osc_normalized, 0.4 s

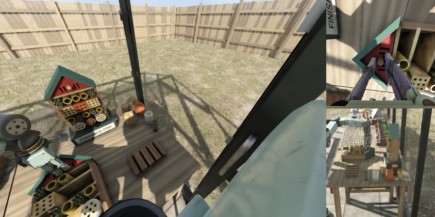R 619 176 97, 1 1 -100, -99 -16 -1, 22. Base. Camera 224 -50 562, 61 -45 -65, -59 -80 0

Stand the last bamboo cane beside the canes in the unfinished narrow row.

[0.034, -0.110, 0.218, -0.010, -0.014, 0.041, 0.63, 0.000, 0.000, 0.000]
